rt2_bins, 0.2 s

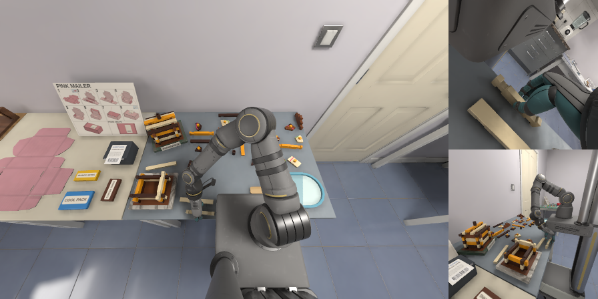R 125 266 22, 0 0 -100, -100 -1 0, 10, tips 13 29 105, 17 52 105, 3 51 106. Base. Head 0 58. Camera 8 160 745, 53 0 -85, 0 -100 0

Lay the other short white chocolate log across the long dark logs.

0 129 129 140 128 128 128 255 128 128 128 128 128 128 128 128 128 128 128 128 128 128
